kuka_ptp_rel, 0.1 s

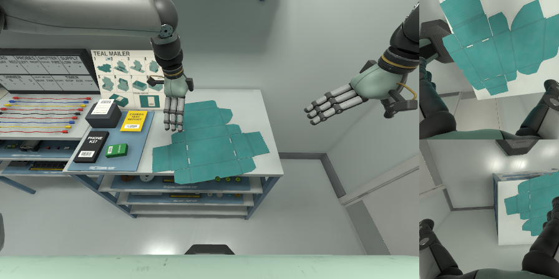R joints -17 137 21 114 -67 39 48, 455 -371 1186, 0 0 -100, 0 100 0, 126, tips 0 -102 125, 23 101 129, 0 101 129, -23 101 129. L joints 119 17 -122 86 -64 29 -34, 599 94 1089, 3 -7 -100, 97 -23 5, 126, tips 0 102 125, 23 -101 129, 0 -101 129, -23 -101 130. Torso joints 793. Base. Head 0 52. Camera 130 -1 1512, 61 0 -79, 0 -100 0

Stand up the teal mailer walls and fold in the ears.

R: PTP_REL {A1 0.07, A2 0.02, A3 0.00, A4 -0.01, A5 -0.05, A6 0.06, A7 -0.03}
L: PTP_REL {A1 -1.10, A2 0.49, A3 0.15, A4 -0.18, A5 0.49, A6 -1.31, A7 7.48}
